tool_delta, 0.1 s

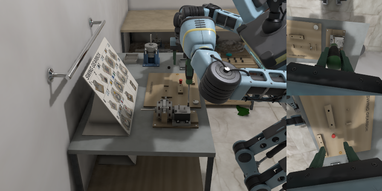R 167 595 1319, -1 100 0, -100 -1 7, 53. L 164 493 1012, 1 100 -1, -22 -1 -98, 31. Base. Camera 721, -2 51 86, 100 3 0

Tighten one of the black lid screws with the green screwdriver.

R500500500 L501500497499500449469 B500500500
